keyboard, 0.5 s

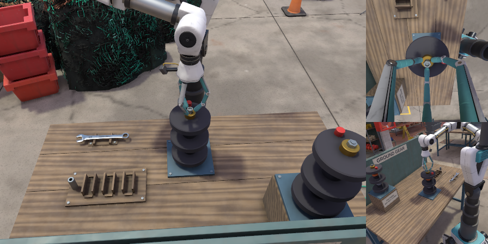R 16 679 700, 0 100 1, 48 0 88, 27, tips 0 -20 200, 17 10 199, -17 10 199. Base. Camera 971, -1 73 68, 100 1 0

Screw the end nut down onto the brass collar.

> q36 x9 thumb 0 5 0 index -3 -2 0 middle 3 -2 0
